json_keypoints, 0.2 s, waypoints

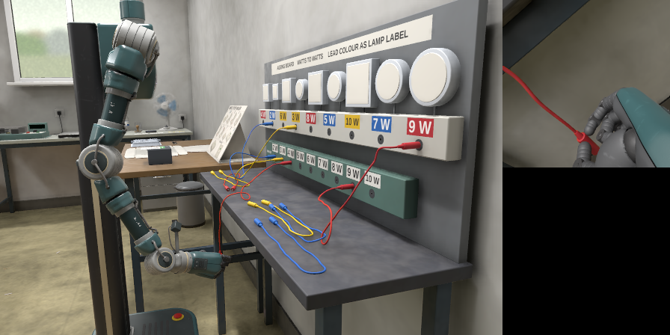R 272 -158 595, 49 81 -31, 84 -53 -7, 2, tips 18 34 106, 18 58 108, 7 44 74, -10 40 66, -21 39 60. Base. Camera 124 -1269 1085, 22 96 -18, 97 -23 -3
{"arm": {"points": [213.8, -255.6, 632.9, 262.9, -152.0, 595.9, 281.4, -163.7, 594.3], "thumb": [17.5, 33.9, 106.4], "index": [18.3, 58.1, 108.1], "middle": [6.6, 43.6, 74.1], "ring": [-10.0, 39.9, 66.1], "little": [-21.4, 38.8, 59.8]}, "base": [0.0, 0.0, 0.000]}

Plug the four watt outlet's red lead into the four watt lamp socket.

{"arm": {"points": [213.8, -255.7, 632.9, 263.7, -152.6, 595.8, 280.6, -163.2, 594.4], "thumb": [18.0, 33.8, 106.2], "index": [18.3, 57.1, 108.1], "middle": [6.6, 43.7, 74.2], "ring": [-10.1, 40.2, 65.9], "little": [-21.4, 39.3, 59.4]}, "base": [0.2, 0.0, 0.000]}
